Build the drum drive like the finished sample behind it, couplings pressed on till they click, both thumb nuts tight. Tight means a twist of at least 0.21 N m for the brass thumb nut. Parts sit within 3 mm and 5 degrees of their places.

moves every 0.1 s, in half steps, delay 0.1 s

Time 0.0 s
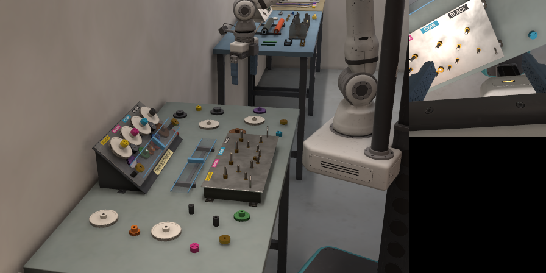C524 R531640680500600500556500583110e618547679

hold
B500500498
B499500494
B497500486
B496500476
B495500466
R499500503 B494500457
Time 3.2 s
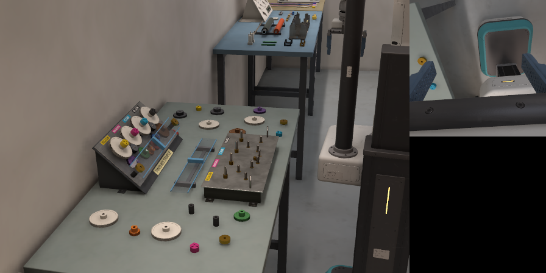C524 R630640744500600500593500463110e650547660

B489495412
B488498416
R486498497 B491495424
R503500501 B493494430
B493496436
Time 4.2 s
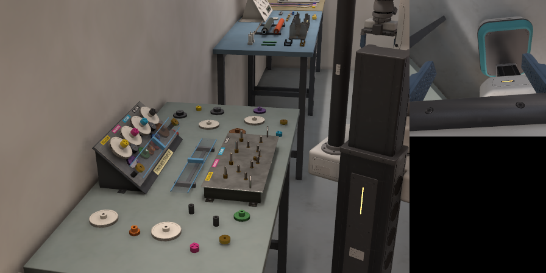C524 R658640738500600500579500439110e652547652

B502495494
B502495504
B502495513
R500500500 B502495524
B502495536
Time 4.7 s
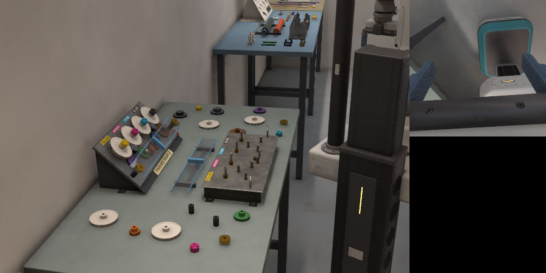C524 R658640738500600500580500439110e652547652

B502495547
B502495555
R498500501 B503495562
R498500501 B503495569
B503495576
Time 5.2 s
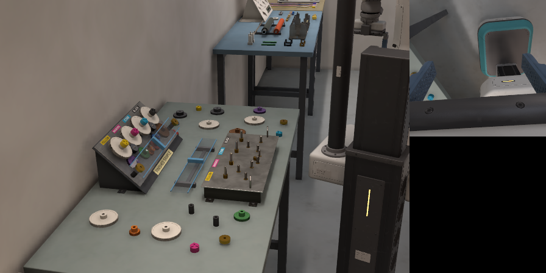C524 R642640739500600500588500452110e649547653

R499500498 B503495583
B503496591
B503496598
R499498498 B502496603
B504498607
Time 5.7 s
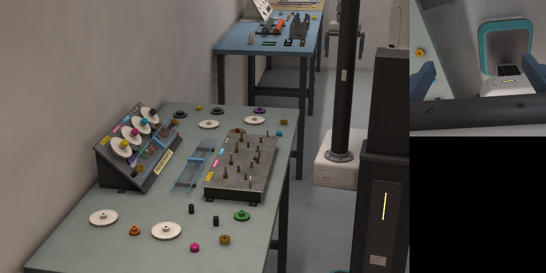C524 R621640736500600500596500470110e645547653

B503497613
R498502501500498500500 B501496618
B502498620
B504501619
B500496615
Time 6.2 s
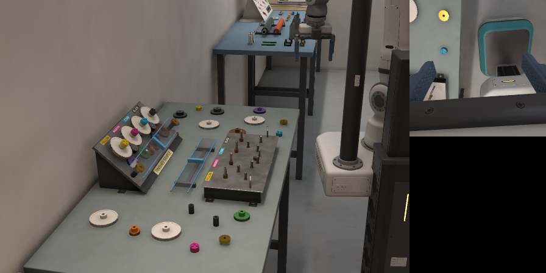C524 R588641726500600500600500502110e638547653

B499497616
R505496497 B501502611
B500500614
B499497614
B502503611
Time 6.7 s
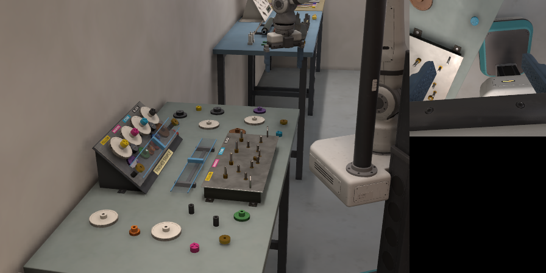C524 R562639698499600500593501538110e633547650

B503503613
B500497608
B503501608
B504504608
B499498601
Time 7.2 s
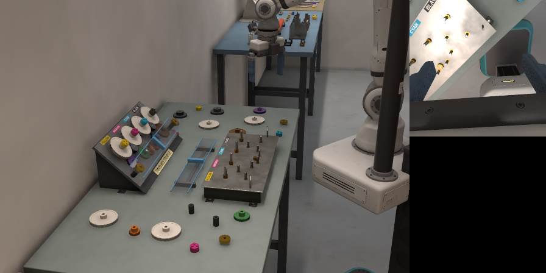C524 R541641673501600500578499562110e626547646

B499499599
B501505591
B500502589
R507498503 B499500587
B503504582
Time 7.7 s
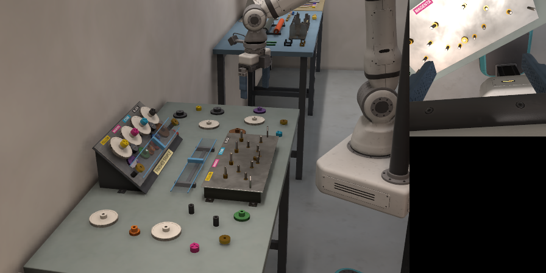C524 R539639645499600500558501581110e624547641

B502503580
B500499573
R515492507 B501502569
B501503565
B499501558
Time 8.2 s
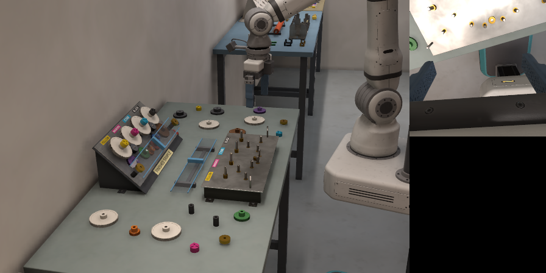C524 R535641622500600500540500592110e622547637

B499502553
R500498500500502500500 B500503546
R493504497 B499503541
B499502535
B500503527
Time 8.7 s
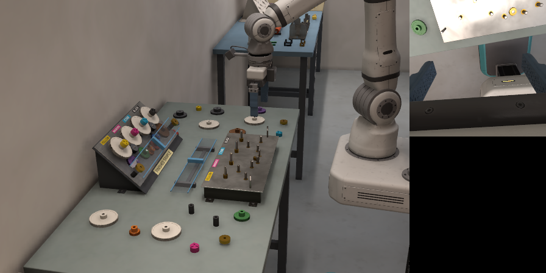C524 R539640611500600500530500595110e622547634

B500503519
hold
R502498503
R501498502
hold
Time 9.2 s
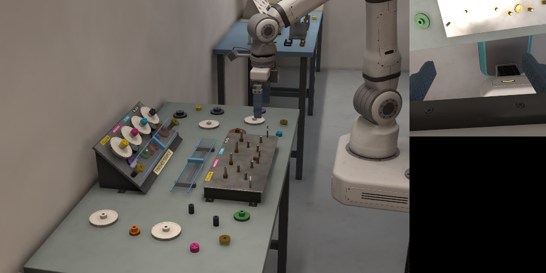C524 R539640608500600500528500596110e622547634

hold
hold
hold
hold
R492500513500492500460 B500500500
R480500528500482500460
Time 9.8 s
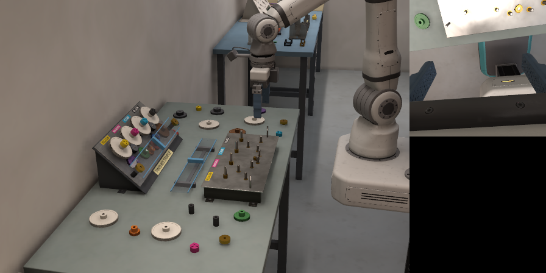C524 R539640609500600500527500596110e621547634

R464500554500478500460
R450500576500478500460
R442500588500476500460
R437500592500474500460
R435500593501474502460
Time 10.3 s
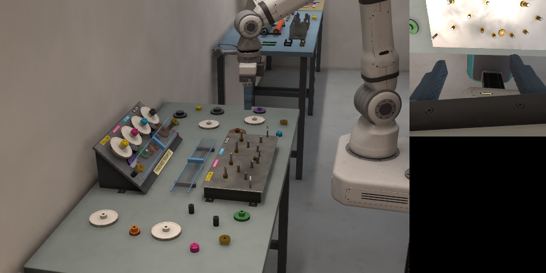C524 R527640626500600499507501600071e612548635

R436500595501472502464
R436500595501470502500
R436498595503470501500
R436498595503470501500
R435500593500470500500
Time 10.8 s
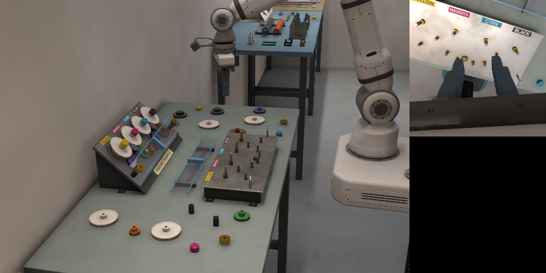C524 R509640651500600500480500598030e596553641

R435500593500470500500
R436500595501468502500
R438502593501468502500
R438506593501468502500
R435514593501468502500
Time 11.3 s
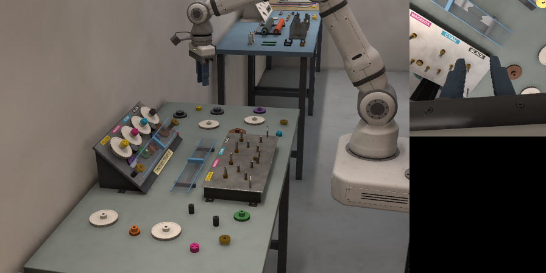C524 R492640676500600499453501588030e578562652

R437522592501468502500
R440532590500470500500
R442542586500470500500
R445556579501470502500
R450568573501470502500
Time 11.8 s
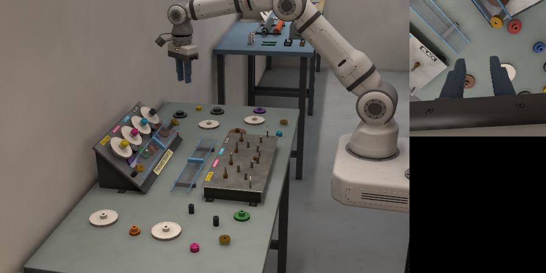C524 R476649699501600499430501571030e560581666

R458580563501470502500
R464592554501472502500
R472600541501474502500
R479604529501474502500
R486602519501474502500
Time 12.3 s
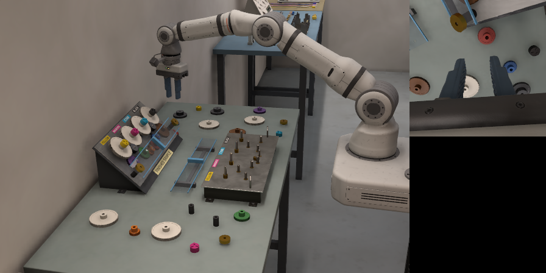C524 R466673714500600499414500550030e549602675

R492596513501476502500
R497574507500478500500
R498548501500482500500
R500520500501488502500
R500504500
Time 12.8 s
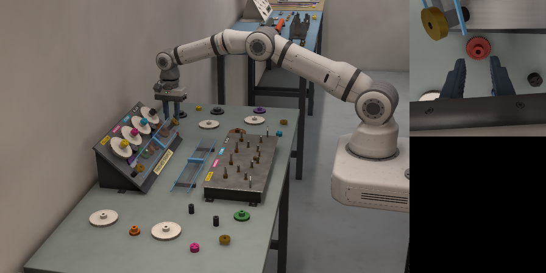C524 R464692716500600500405500532030e546610677

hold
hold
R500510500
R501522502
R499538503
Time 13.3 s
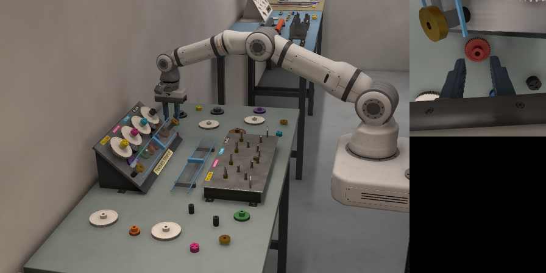C524 R464695716500600500405500531030e546610678

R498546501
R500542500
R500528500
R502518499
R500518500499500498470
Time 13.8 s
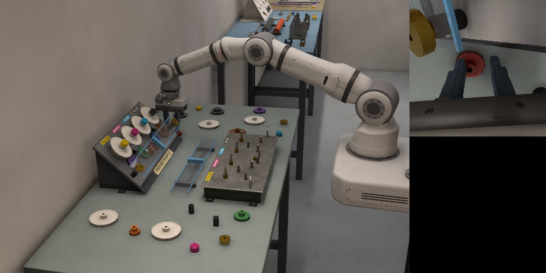C524 R464701716499600500405499531030e544614678

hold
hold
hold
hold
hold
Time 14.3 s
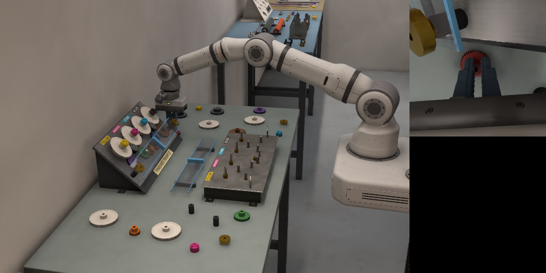C524 R464701716500600500405500531000e544615678

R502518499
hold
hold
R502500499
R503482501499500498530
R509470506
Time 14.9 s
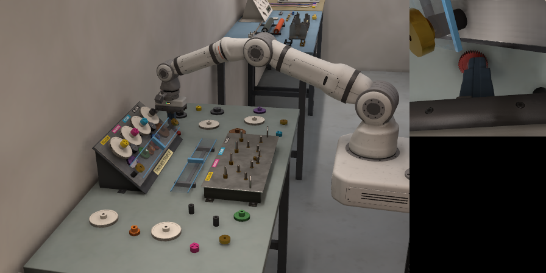C524 R464700716500600500405501531000e545614678

R517466510
R513478508
hold
hold
hold
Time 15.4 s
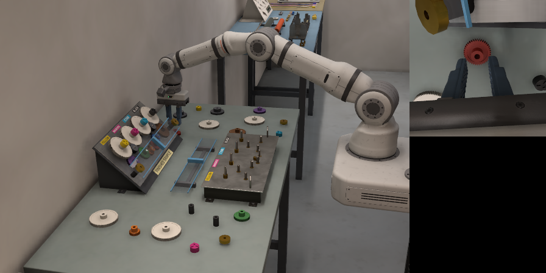C524 R466696718500600500405500531030e546610679

hold
hold
R500506500
R502514499
R502528499
R500534500
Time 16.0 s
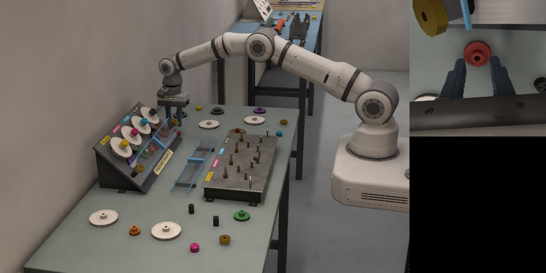C524 R467699718500600500405501531030e546611679

R501530502
R501520502
R500510500
hold
hold
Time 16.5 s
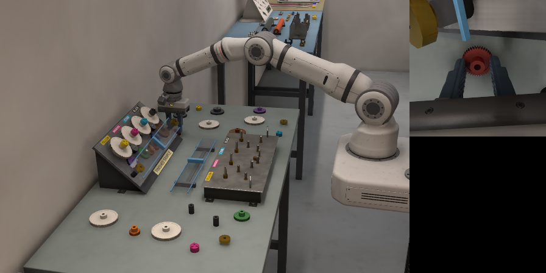C524 R466704718500600500405501531030e545614679

R500498500501500502470
hold
hold
hold
hold
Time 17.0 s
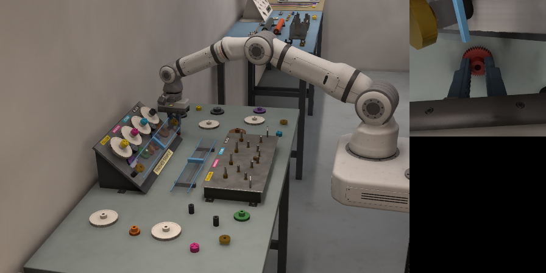C524 R466704718500600500405500531017e545613679

hold
R502486499500502500500
R502468499
R505438497500504500500
R509416492499506498500
R518402483499508498500
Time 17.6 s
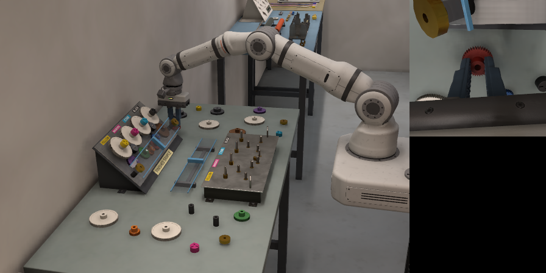C524 R467692717500600500406500534017e548606678

R528404471500508500500
R544418455500510500500
R557434442500510500500
R567460432499510498500
R573480426499510498500
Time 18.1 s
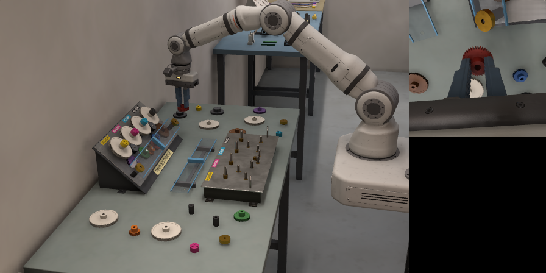C524 R480673705500600500409500542017e560582669

R575494422499510498500
R577498421500510500500
R577500421500510500500
R575500422499510498500
R575500422499510498500
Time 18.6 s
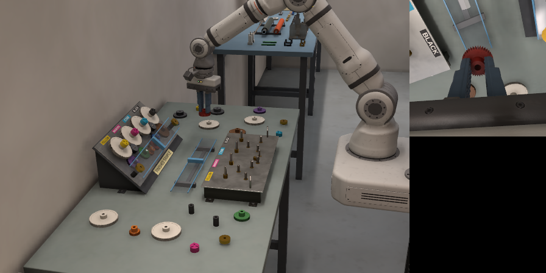C524 R500672684500600500414499550017e575565657

R575500422499512498500
R577502421499512498500
R576504424499510498500
R576506424500510500500
R575510422500510500500
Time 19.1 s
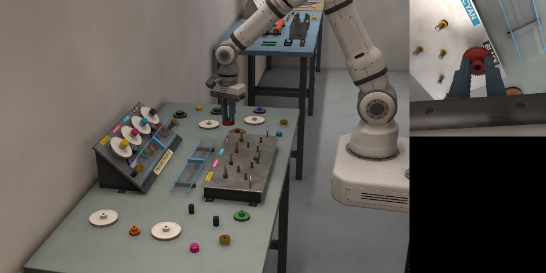C524 R520673664500600500419500559017e591555646

R575516422499508498500
R573522426499508498500
R566532433499508498500
R555540443500508500500
R533540463500506500500
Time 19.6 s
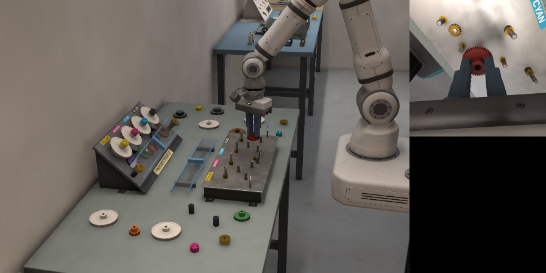C524 R538680645500600501424500565017e600551639

R516532484499504498500
R505518497
R500506500498502501500
hold
hold
